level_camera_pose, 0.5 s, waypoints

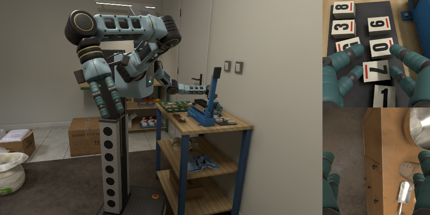R -123 147 491, 37 91 -20, 22 -30 -93, 112, tips 19 -66 131, 19 66 131, -19 66 131, -19 -66 131. L 416 433 1415, 11 68 -72, -99 0 -15, 34, tips 19 25 130, 19 -24 130, -19 -26 131, -19 27 131. Base. Camera 468, 1 27 96, 100 -2 0
R469537373537591480522470407112t500500500i500500500m500500500r500500500 L604608604511568428401500485034t500500500i500500500m500500500r500500500 B500500500

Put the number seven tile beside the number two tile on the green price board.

L604602605516568429402500479035i500499501m500501500r500499500
